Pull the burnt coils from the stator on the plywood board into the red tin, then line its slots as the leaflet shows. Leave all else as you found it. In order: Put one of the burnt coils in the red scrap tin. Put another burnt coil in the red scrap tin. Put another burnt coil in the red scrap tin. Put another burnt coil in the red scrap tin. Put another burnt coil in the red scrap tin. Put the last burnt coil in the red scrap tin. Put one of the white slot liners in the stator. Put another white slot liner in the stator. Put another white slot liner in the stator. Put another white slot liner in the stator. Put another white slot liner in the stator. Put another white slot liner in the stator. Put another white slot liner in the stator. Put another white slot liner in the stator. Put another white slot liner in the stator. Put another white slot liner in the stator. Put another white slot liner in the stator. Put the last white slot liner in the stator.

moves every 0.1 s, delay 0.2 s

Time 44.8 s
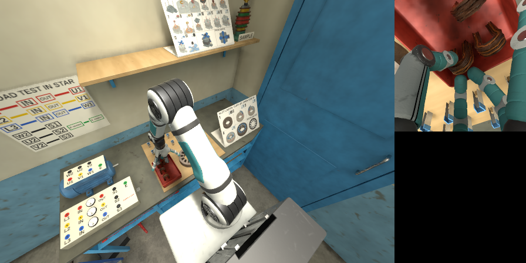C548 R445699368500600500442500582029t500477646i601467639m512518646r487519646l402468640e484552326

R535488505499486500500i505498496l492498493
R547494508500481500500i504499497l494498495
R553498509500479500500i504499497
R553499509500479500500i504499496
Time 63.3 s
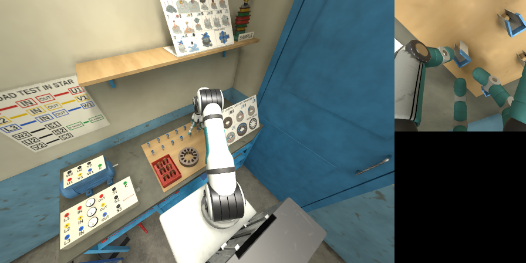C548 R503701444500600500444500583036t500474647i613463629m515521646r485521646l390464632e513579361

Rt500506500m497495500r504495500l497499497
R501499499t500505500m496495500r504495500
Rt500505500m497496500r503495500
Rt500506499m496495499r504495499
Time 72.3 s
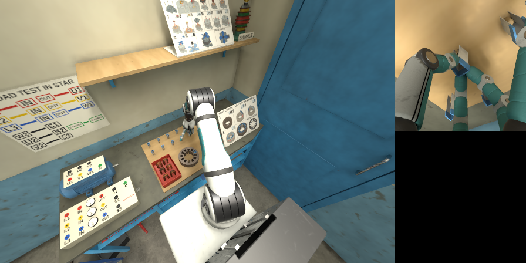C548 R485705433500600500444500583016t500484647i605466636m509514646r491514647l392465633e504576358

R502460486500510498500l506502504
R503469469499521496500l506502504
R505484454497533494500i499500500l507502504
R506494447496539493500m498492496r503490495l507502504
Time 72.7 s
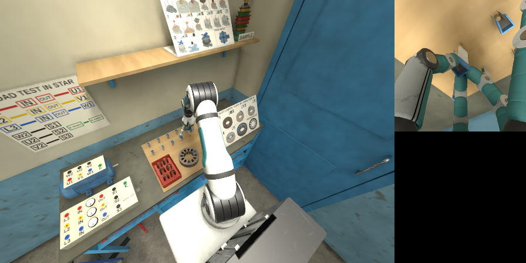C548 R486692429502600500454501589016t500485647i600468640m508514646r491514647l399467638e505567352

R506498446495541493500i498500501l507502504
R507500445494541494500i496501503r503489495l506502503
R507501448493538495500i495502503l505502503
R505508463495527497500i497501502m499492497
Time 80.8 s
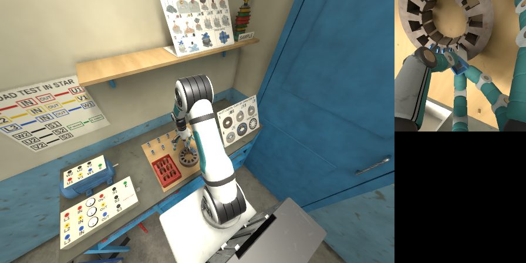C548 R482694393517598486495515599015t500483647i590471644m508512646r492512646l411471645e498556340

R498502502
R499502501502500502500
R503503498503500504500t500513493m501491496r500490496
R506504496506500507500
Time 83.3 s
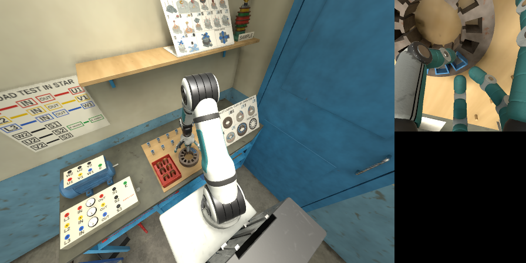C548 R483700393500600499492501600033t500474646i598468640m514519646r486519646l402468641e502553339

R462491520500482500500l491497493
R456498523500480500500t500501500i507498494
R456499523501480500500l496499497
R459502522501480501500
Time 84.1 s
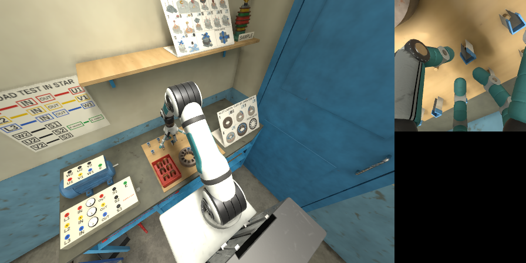C548 R452698409501600500446501584036t500474646i612464630m515521646r485521646l387464629e489565344

hold
hold
hold
hold
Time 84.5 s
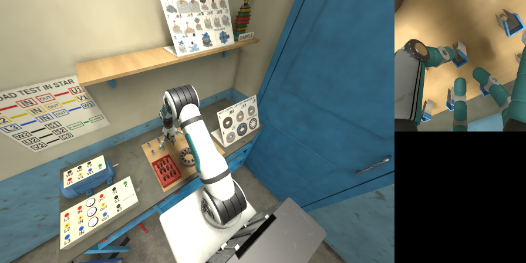C548 R451700410500600500444500583036t500474646i611464631m515521646r485521646l387464629e488567345

hold
R501509499t500503500m498498500r502498500
R501517499500499500500t500505500m497497500r503497500
R501514499r503496500
R501504500500500500500t500505500m498496500r502496500
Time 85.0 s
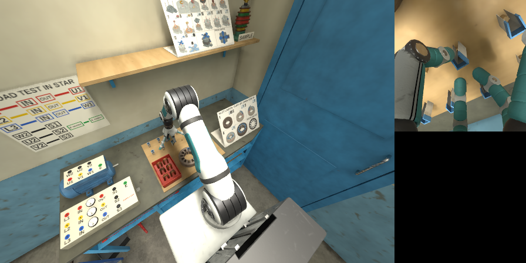C548 R451704410500600500444500583032t500476646i611464631m514520646r486520646l387464629e487569347

Rt500505500m498496500r502496500
Rm498496500r503496500
Rt500505500m497496500r503496500
Rt500501500m497496500r503496500
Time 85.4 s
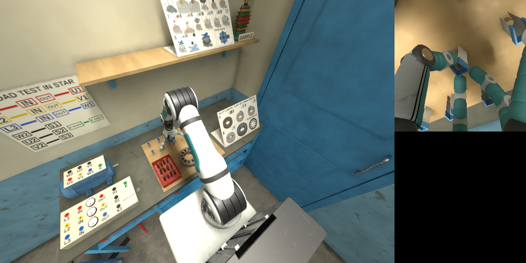C548 R452705410500600500444500583022t500482647i611464631m512516647r489515647l387464629e487570347

Rt500502499m499498499r501498499
Rt500506496i499500500m497496497r503496497l502500502
R501498499t500511494i496501503m495493495r505493495l505501505
R501492500t500511494i494502505m495493495r505493495l508502506
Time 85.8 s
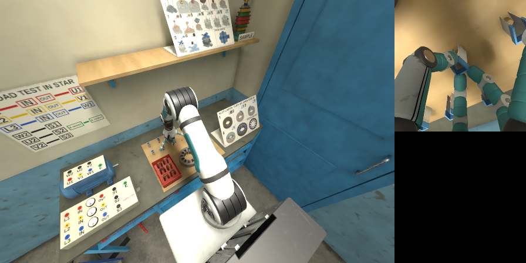C548 R451705410500600500444500583019t500482647i611464631m510514647r490514647l387464629e487570347

R502484500t500511494i495502504m495492495r504492495l508502506
R503473498t500510495i497501503m496492496l507502505
R506465496499500500500i498500501l503501502
R518468488496499501500i499500500m497493496r503493496
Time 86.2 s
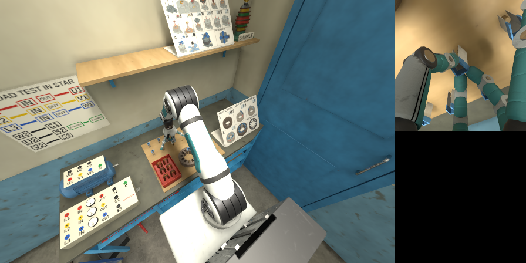C548 R452699410500600500444500583016t500484646i601467639m509514646r491513646l400467640e488566345

R530478481493499502500i498500501l498500499
R538489476492499502500i496502503
R541496474491499502500i494502503
R541500473491499503500i496501502
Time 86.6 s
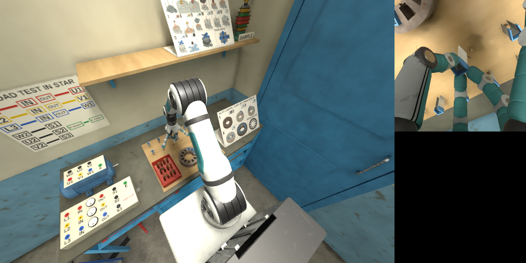C548 R462689402498600492443505582016t500484646i599468640m509513646r491513646l402468641e496557340

R537503475492499503500
R526508483494499501500i496501502m497492496
R513512491
R504510497
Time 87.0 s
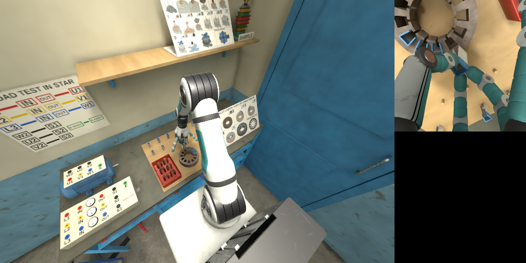C548 R476690393494598482441511580016t500484646i595469643m509513646r491513646l400468640e502554339

R501504499499500500500
Ri498501501m498493496r502492496
hold
hold
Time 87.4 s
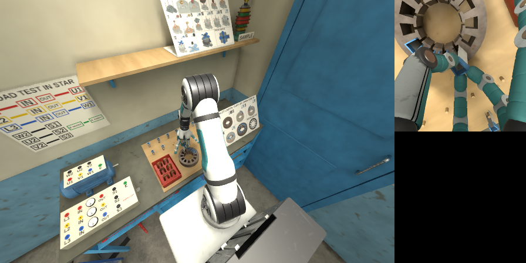C548 R478694392495598480441513580016t500484646i591470645m510513646r491513646l400468640e503555341

R501503499499501499500
R501506500498502498500
R502505502
R502502504
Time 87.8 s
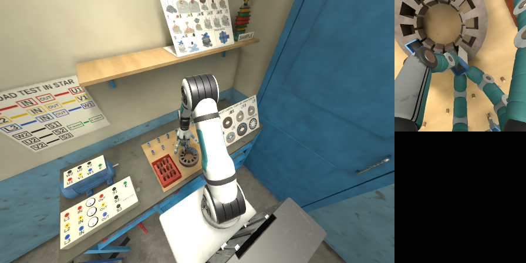C548 R478695392496598478443515580016t500484646i590471645m510513645r491513646l400468640e502557342

R501502501502500500500
R500504497505500499500
R499505493509500498500
R499505491511500497500
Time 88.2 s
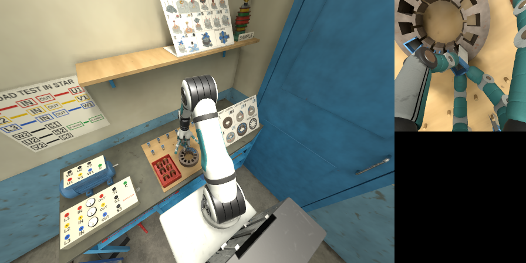C548 R478697392497598481443514581016t500484646i590471645m510513645r491513646l400468640e502557342

R499508492511500497500t500511494m499493497r501492497
R499510495509500497500
R500511497505500498500
R500511498
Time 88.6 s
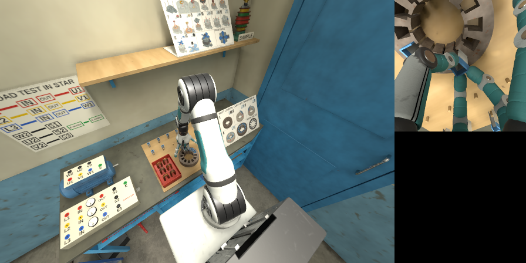C548 R477701390501600496443504582017t500484646i590471645m510513645r490513646l400468640e499554339

R501509499
R501506500
hold
R501501499
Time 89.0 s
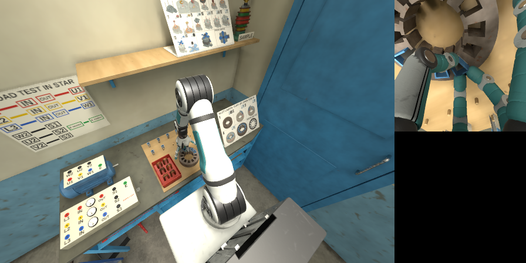C548 R477704390502600497443504582017t500484646i590471645m510513645r490513646l400468640e498556340

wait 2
R501499499t500509495m499494498r501494497
Rt500503498m500498499r500498499
Rt500499500m500501500r500501500
hold
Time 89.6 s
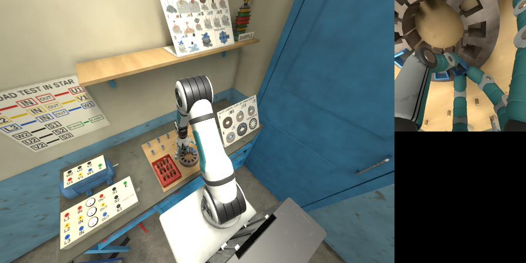C548 R477705390502600497443503582017t500484646i590471645m510513646r490513646l400468640e498557341

Rt500499500m501501500r499501500
R501498500
R501491500t500497500m503502500r497502500
R498484500t500493499i508498496m504505500r495506500l496499497
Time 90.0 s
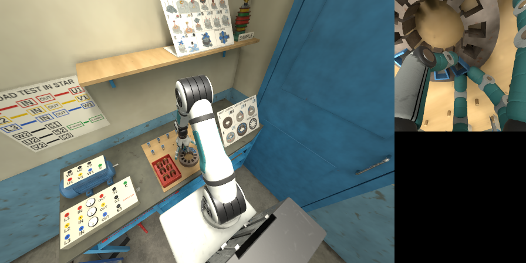C548 R477705390502600497443503582020t500481647i590471645m510515646r490514646l400468640e498557341

R488477501t500492499i513496492m504506500l494498496
R475474504501500501500t500495500i518494488m503504501l495498496
R461481508i515495489l491497492
R451492510501501501500i511496491l491497492
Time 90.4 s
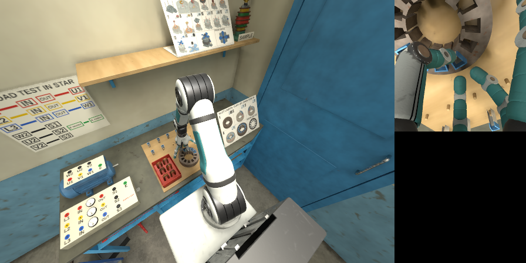C548 R475699390502600497443503582031t500476646i595469642m514518646r486518646l398467639e498554337

R446499510i506498495
R446500510i504499497
R448501510501500501500
R452504509502501501500
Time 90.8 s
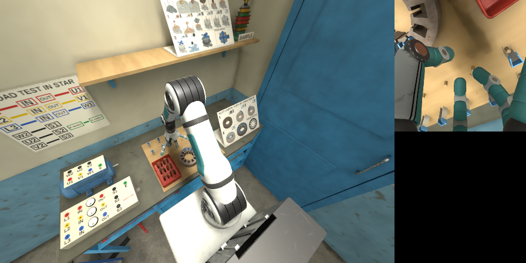C548 R453694395501600498444502583035t500474646i611464631m515521647r485520646l389464630e488558337

R467511506
R484516503
R496511501
R501503500
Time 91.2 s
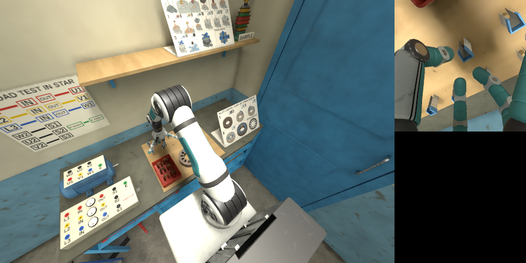C548 R435698398501600500445501583035t500474646i613464629m515521647r485520646l388464630e480566339

hold
hold
hold
hold
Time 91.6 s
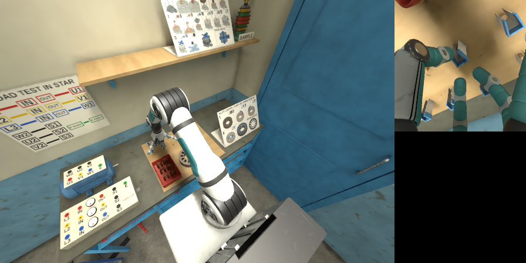C548 R435700398500600500445500583035t500474646i613464629m515521647r485520646l388464630e479567340

hold
R502499500
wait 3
R502510499500499500500t500503500m498497500r502498500
R502518499t500505500m497496500r502497500
R502515499m497496500r502497500
Rt500505500m496496500r502497500
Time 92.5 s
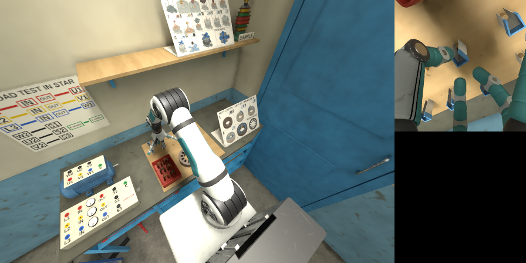C548 R435703398501600500444500583033t500475646i613464629m515520647r486520646l388464630e478569341

R501499499500500501500t500505500m496496500r503497500
Rt500505500m497496500r503497500
Rt500505500m497495499r503497500
Rt500499500m500499499r502496500
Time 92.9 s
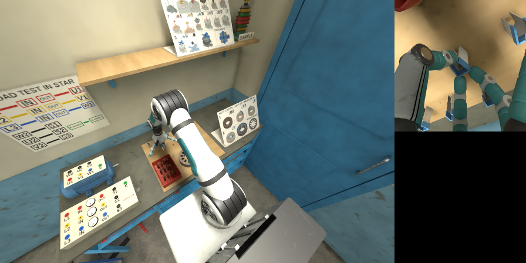C548 R435706398500600500444500583024t500481647i613464629m511516647r488517646l388464630e478570341

Rt500501499m499498499r500499500
Rt500506497i499500500m497495497r501497498l501500501
R502498500t500511495i496501503m495493496r503495496l506502505
R502491500t500513494i494502505m494491495r505493495
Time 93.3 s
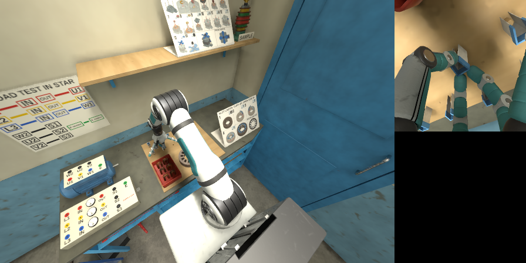C548 R435705398500600500444500583020t500481647i613464629m510514647r490514647l388464630e478570341

R502481500500499500500t500511494i494502505l506502505
R506468498499498500500i494502505l506502505
R513461496498496500500t500507497i494502505m497493497r502496498l506502505
R529469492496490501500i494502504l506502504
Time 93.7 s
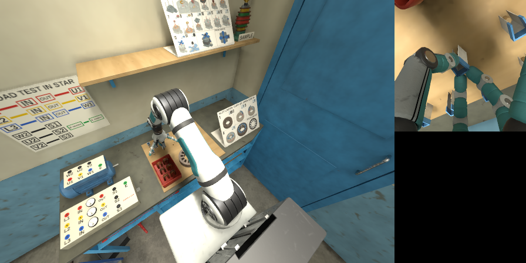C548 R435700398500600500443500582016t500484646i607466634m509513647r491514645l394466635e481565339

R544483488493484501500t500508496i494502504m497492496r503495498l506502504
R552494485491481501500t500510494i493502504m496491495r503494497l506502504
R553498485491481500500t500511494i493502504l507502504
R553500485492481499500i493502504r504493496
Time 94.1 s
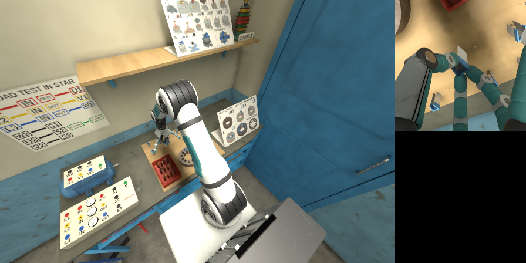C548 R449689394499600493430505571017t500484647i600468639m509513647r491514646l401468640e490556336

R549501486492482499500i493502504
R536508489494487498500l503501502
R520513494497493498500i496501502r503493496l503501502
R508510497499497499500
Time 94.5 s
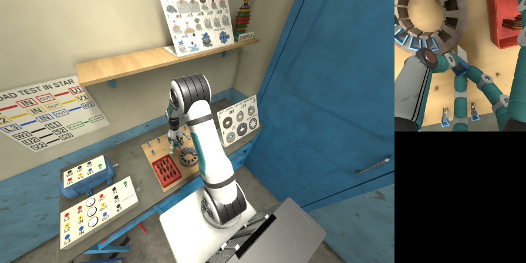C548 R468690388502598482415511551016t500484646i593470643m509513647r491514646l407470643e497554337

R502504499t500507496m497493496r501496498l501500500
hold
hold
Rm498493497l501501500
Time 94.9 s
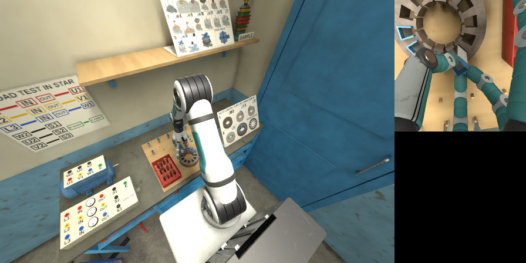C548 R473694387505598480412514545016t500484646i589471645m509513647r491514646l410471645e497555339

hold
R501501499499500500500
R501505499498499500500
R500506501498499501500
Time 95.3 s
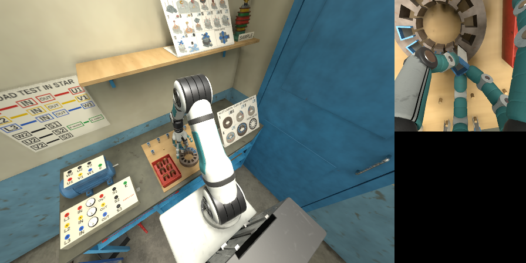C548 R473694387505598480412514545017t500484646i589471645m509513647r491514646l410471645e497555339

R499504504
R500502503501500500500
R501502499504500501500
R502503494507500502500
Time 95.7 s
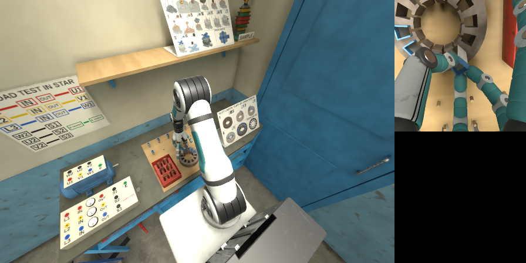C548 R472696388505597478411514544017t500484646i589471645m509513647r491514646l411471645e497558341

R503504492510500503500
R503507492512500503500
R502509494511500502500
R502511496507500502500
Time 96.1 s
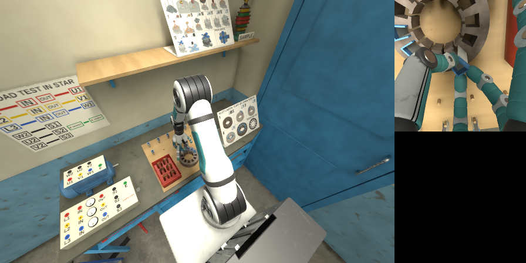C548 R473698386502599487411508545017t500484646i589471645m509513647r491514646l411471645e497555338

R501512498
R501511499
R501507500
R501504499
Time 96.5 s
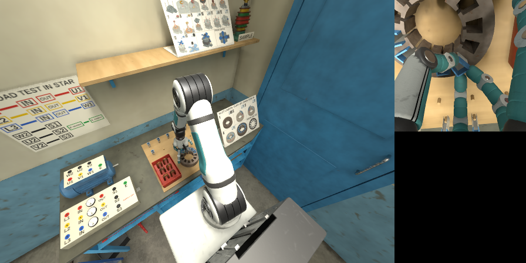C548 R473703385500600497411501546017t500484646i589471645m509513647r491514646l411471645e496555338

hold
hold
Rt500509496m498491496r502495498
Rt500510495r502494497
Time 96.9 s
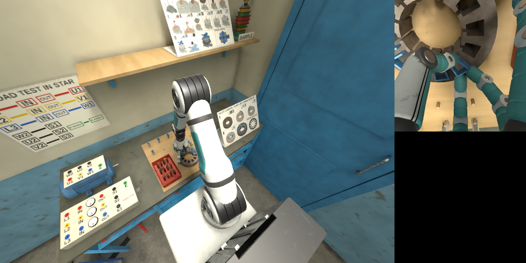C548 R473705385499600497411501546017t500484646i589471645m509513647r491514646l411471645e496555338

Rt500505498m499495498r501497499
R501499500t500500499m499500500r500501500
Rt500499500m500501500
Rm501501500r499501500
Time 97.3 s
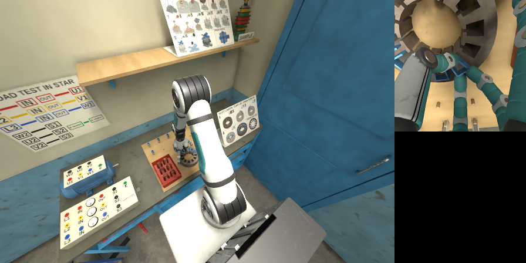C548 R473705385499600497411501546017t500484647i589471645m509513647r491514646l411471645e496555338

Rt500499500m501501500r499501500
Rm501501500
R501495499t500495499i502500499m504505500r497504500l498499499
R501488499t500492499i512496493m507508499r495506500l489496494
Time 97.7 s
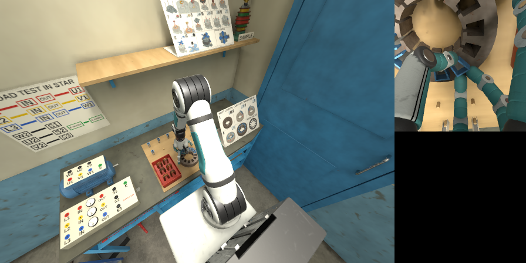C548 R473705385500600497411501546020t500481647i589471645m509514647r490515646l411471645e496555338

R494480500500501500500i515495491m505506500r496505501l484495491
R482474500500505500500t500497500i516495490l485495490
R468477501501509500500i513496490l488496491
R455487501501512500500i509497492l491497493
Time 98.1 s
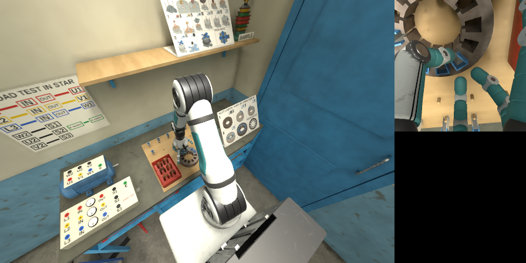C548 R471699385499600497412501547035t500474646i600467639m515521646r486520646l399467639e496552334

R447497501500514500500i506498495l493498494
R445500502500515500500i504499497
R446499501501514500500l498499498
R446498501501514500500
